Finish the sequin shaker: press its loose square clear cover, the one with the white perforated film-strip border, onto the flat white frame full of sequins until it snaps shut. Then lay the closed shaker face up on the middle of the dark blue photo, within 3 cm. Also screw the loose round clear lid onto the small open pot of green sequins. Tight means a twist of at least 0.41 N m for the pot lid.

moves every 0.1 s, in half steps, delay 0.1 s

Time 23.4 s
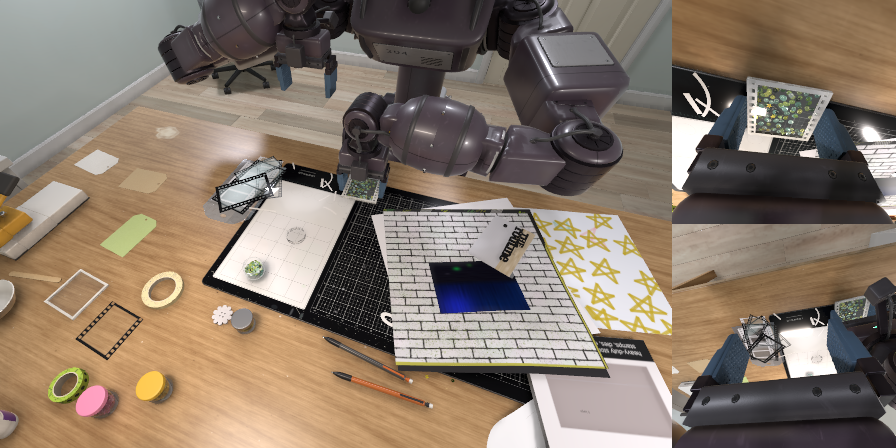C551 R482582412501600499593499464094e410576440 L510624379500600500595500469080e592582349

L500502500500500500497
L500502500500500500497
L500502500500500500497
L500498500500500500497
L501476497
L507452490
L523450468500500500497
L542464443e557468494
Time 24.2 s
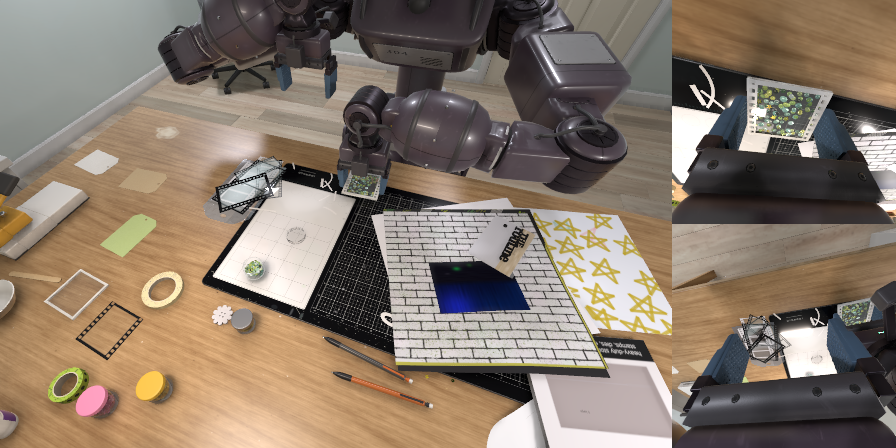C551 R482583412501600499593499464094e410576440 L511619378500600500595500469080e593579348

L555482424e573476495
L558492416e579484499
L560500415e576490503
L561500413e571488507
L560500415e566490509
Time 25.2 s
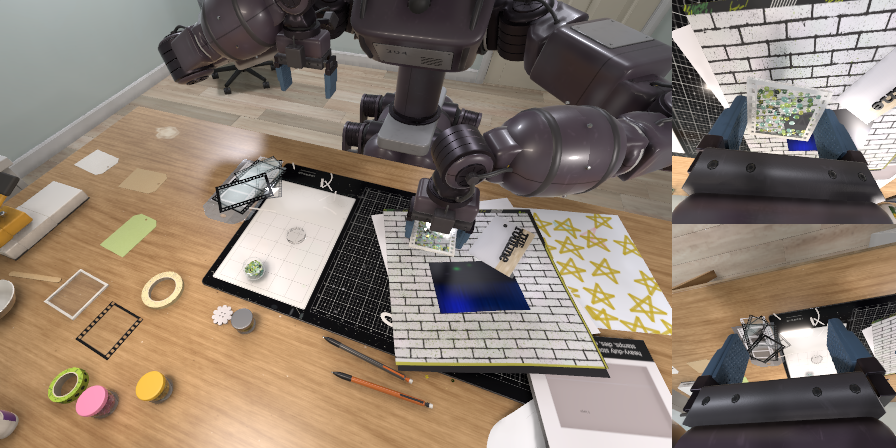C551 R482583412501600499593499464094e410576441 L541614335500600501595500469080e627571351

L554500427
L543500441
L524498465
hold
hold
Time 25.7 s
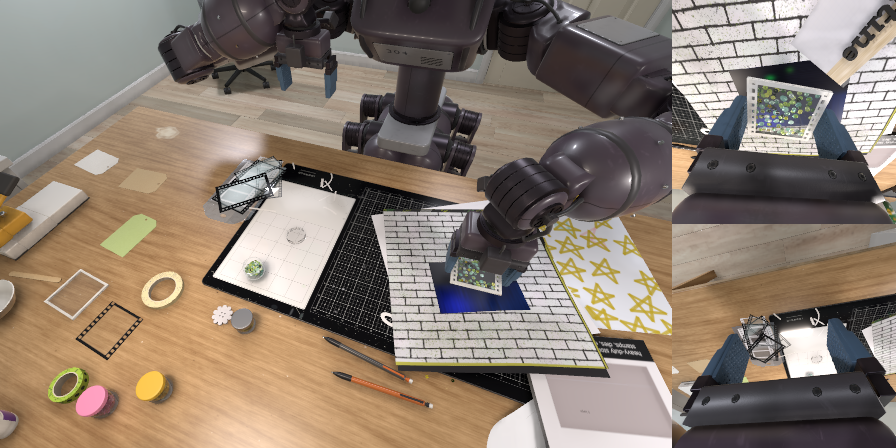C551 R482582412501600499593499464094e409576441 L553614318500600501595500469080e634570353

hold
hold
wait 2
L498502501
hold
hold
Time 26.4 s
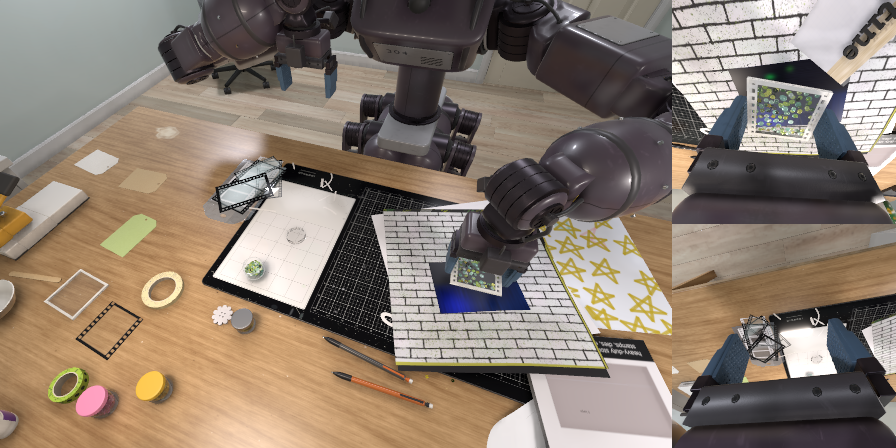C551 R482583412501600499593499464094e410576441 L553614318500600500595500469080e634570353

hold
L505518491e500498500
L510536482
L510536482
L505528491
L502522495
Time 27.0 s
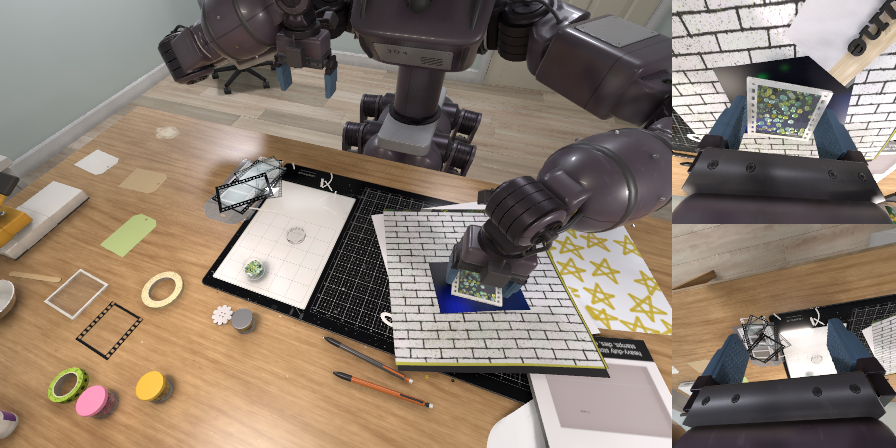C551 R482583412501600500593499464094e409576441 L555620315500600501595500469080e634571353

L501518497
L500510500
hold
hold
hold
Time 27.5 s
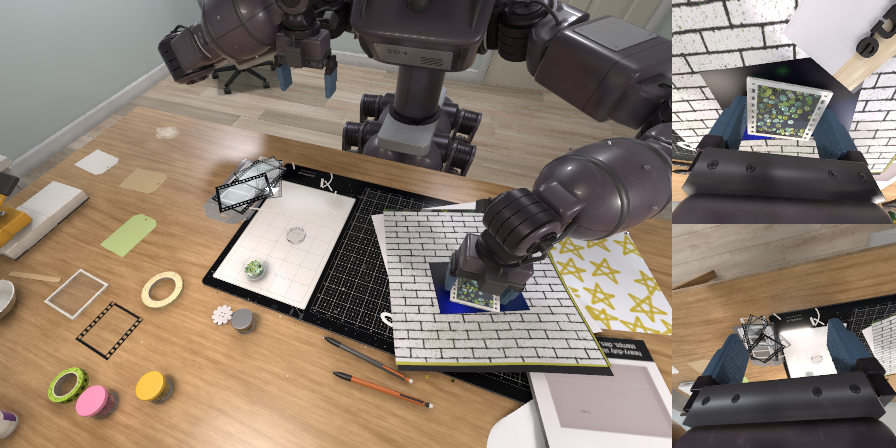C551 R482583412501600499593499464094e409576441 L555623315500600500595500469080e633573353

hold
hold
L502500499
hold
hold
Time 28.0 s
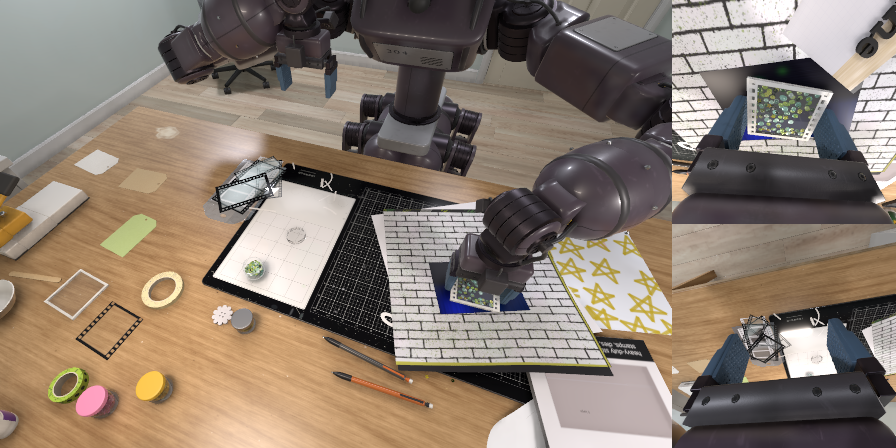C551 R482583412501600499593499464094e410576441 L555623315500600500595500469080e634573353

hold
L500500500500500500510
L500500500500500500507
hold
hold
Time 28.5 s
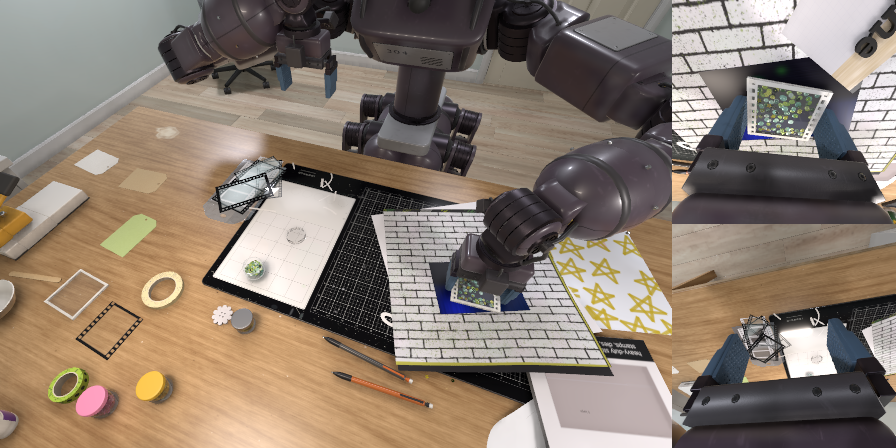C551 R482583412501600499593499464094e410576441 L555623314500600500595500469080e634573353

hold
hold
hold
hold
hold
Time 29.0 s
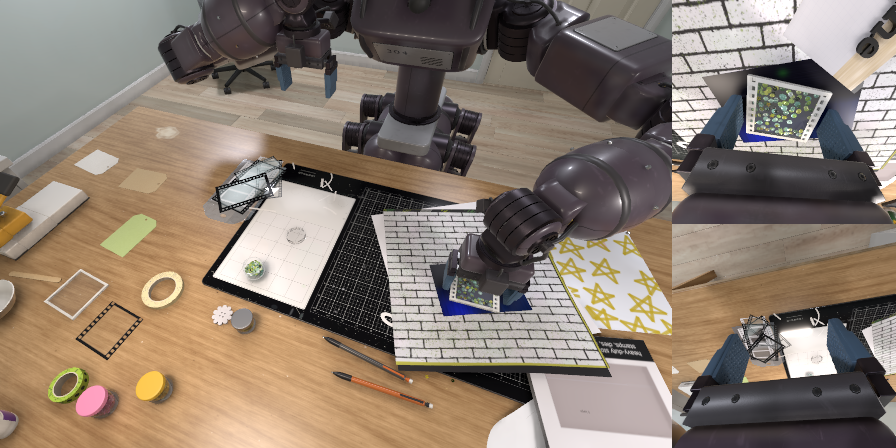C551 R482583412501600499593499464094e410576441 L555623314500600500595500469087e634573353

hold
hold
R496514471500498500468e497490503 L500478500
R491530442500496500500e495480504 L500454500
R486538423500496500500e496472502 L500436500
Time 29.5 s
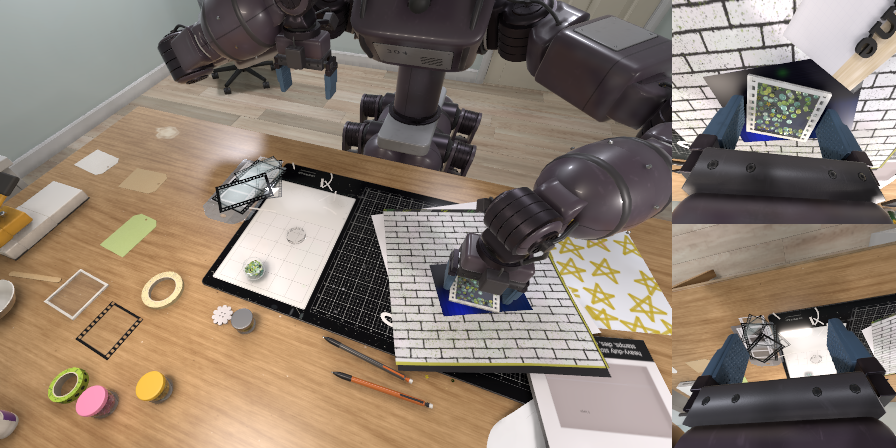C551 R482584410501600500593499465094e409575441 L555622315500600500595500469087e634572353

R484542413500496500500e502468495 L500430500
R482544409500494500500e504468489 L500426500
R482546409498494501500e511482477 L500428500
R483546406498494501500e518506467 L500438500
R483546406e525522460 L499450498
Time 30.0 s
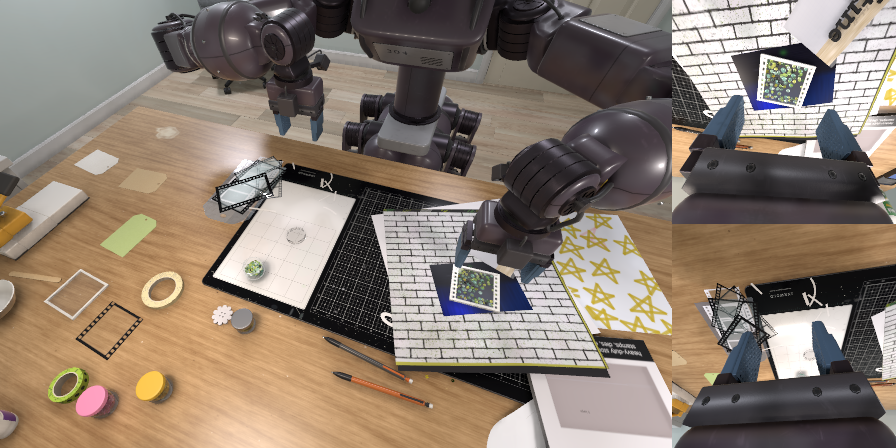C551 R478595387500600501595500469062e410569438 L555603315500600500595500469087e634565353

R484546408498496501500e527526459 L500470500
R484548408498494501500e529524458
R483548406498494501500 L500502500
R484544408498494501500
R487538420500494500500
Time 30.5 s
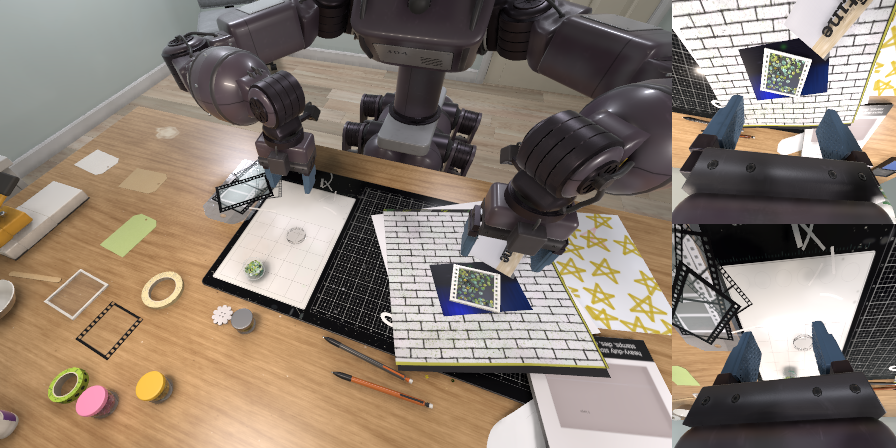C551 R473608362500600500596500474062e418575427 L555596314500600500595500469087e633562353

R490532434
R493520461498498501500
hold
hold
L500500500
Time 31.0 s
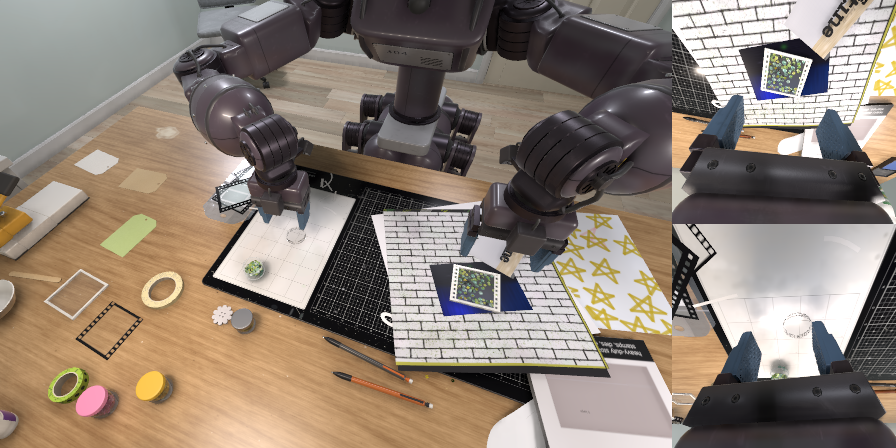C551 R471614348500600500597501477062e424578420 L555596315500600500595500469087e633562353

hold
hold
hold
hold
hold
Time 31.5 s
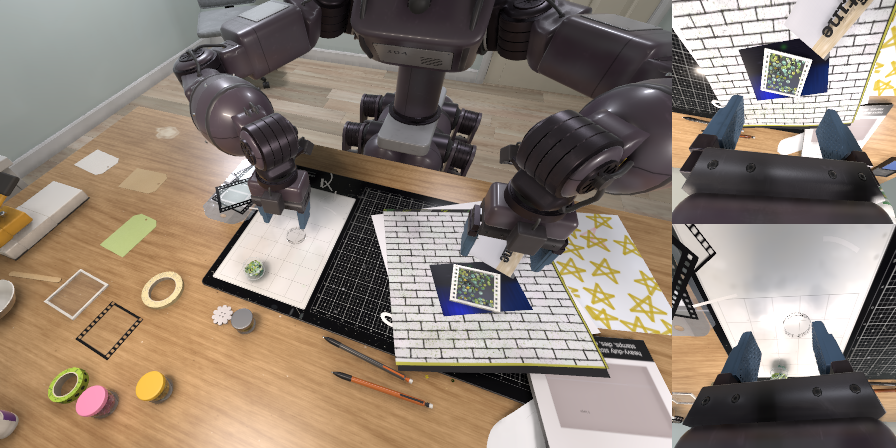C551 R471614348500600500597500477062e424578420 L555596315500600500595500469087e633562353

hold
hold
hold
hold
hold
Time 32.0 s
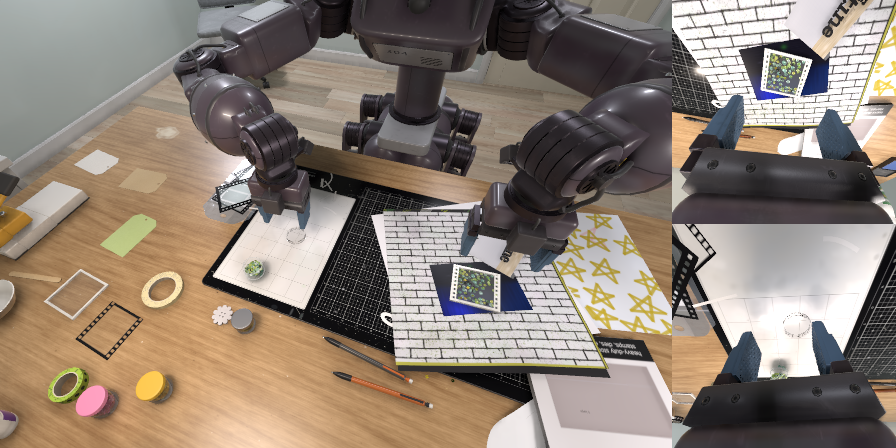C551 R471614348500600500597500477062e424578420 L555596315500600500595500469087e633562353

hold
R510520489
R519538480
R518540483
R509530491499500498500
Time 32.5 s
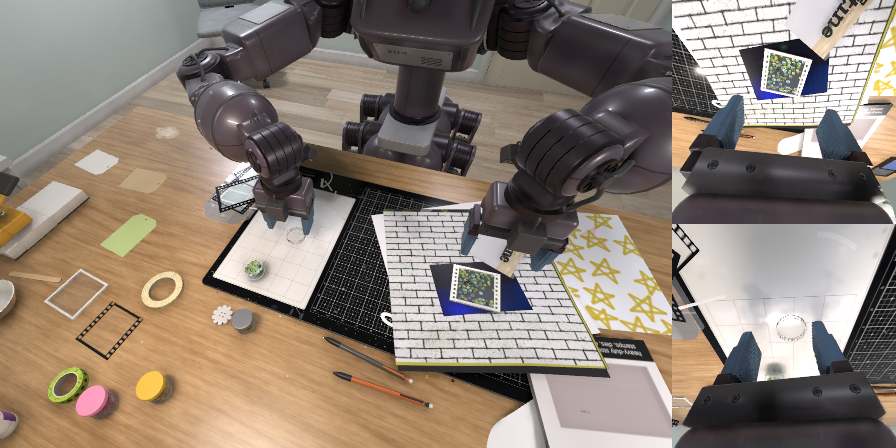C551 R473618346500600500597500477062e426580418 L555596315500600500595500469087e633562353

R504526498
R502524499
hold
R500506500
hold
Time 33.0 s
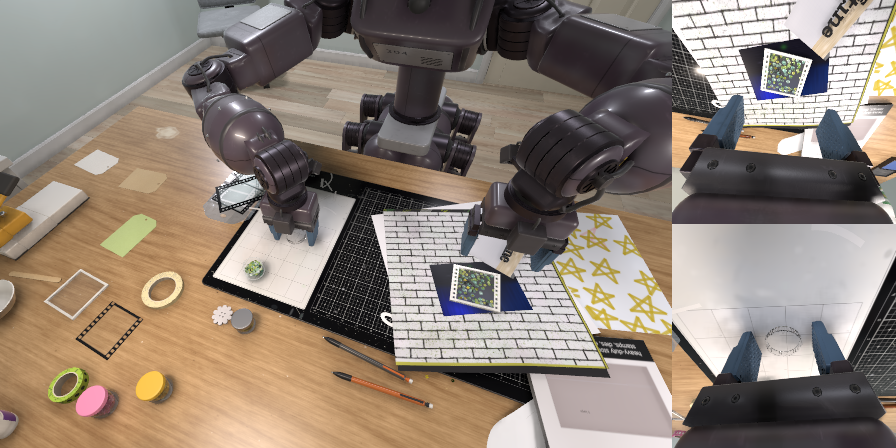C551 R475624345501600500597499477062e427583418 L555596315500600500595500469087e633562353

hold
R497502499
R497498499501500502460
R497498499500500500460
R500498500500500500460
hold
R500498500500500500460
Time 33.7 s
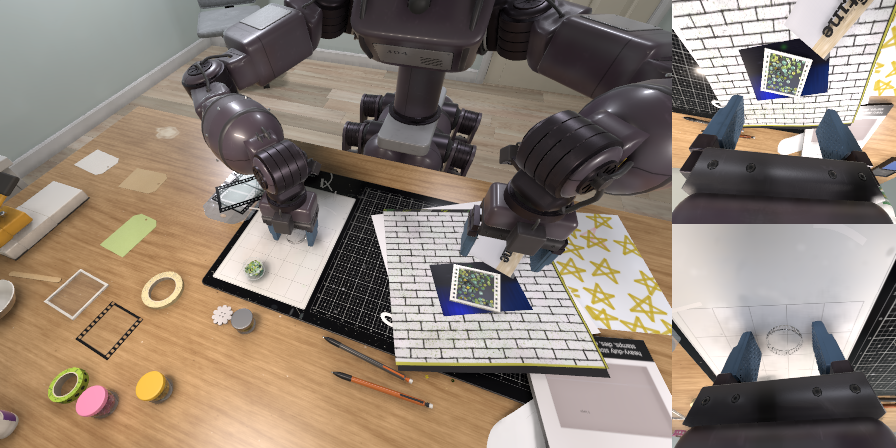C551 R474624345500600500597500477060e427583418 L555596315500600500595500469087e633562353

R500500500500500500460
R500500500500500500490
R500500500500500500490
R500500500500500500490
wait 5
R500478500 L473498513484504509475
R499456498 L445494525470510520500
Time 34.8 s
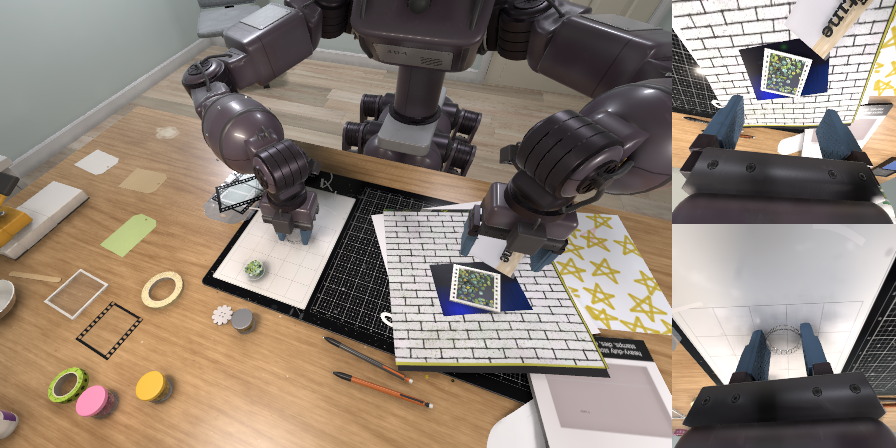C551 R474624345500600500597500477039e427583418 L555596315500600500595500469087e633562353

R492440493 L435490530463512524500
R485442481 L433492531461512525500e505502502
R467464458 L429494533460514527500e500504500
R455488439 L429490533460514527500e495510498
R449504431 L429490533462512526500e487516495
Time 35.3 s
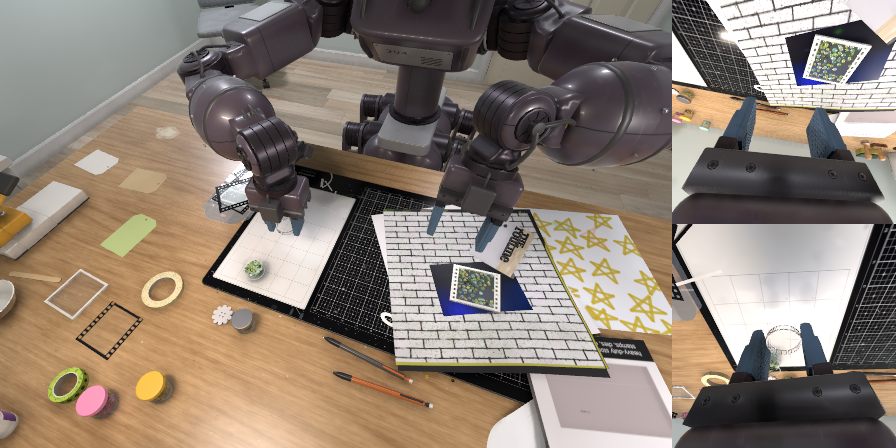C551 R471611340500600500597500477039e429576415 L538594322477592468590507457062e634563353

R449508431 L430490534462512526500e484518494
R456506443 L431488536462514526500
R467506458 L431488536460514527500
R481506478 L431488536460514527500
R494502492 L431488536462512526500e461536492
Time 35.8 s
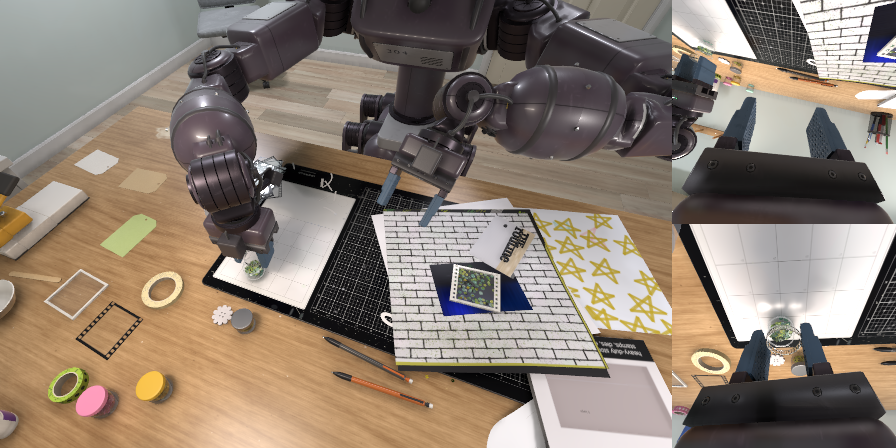C551 R459612324501600500597499477039e437574408 L519591332451566443581511443062e628569351

L432486538462512526500e455538492
L432486538459514525500e454546495
L433488537459512525500e448552497
L434486539460512527500e448554502
L439486539462512526500e450552505
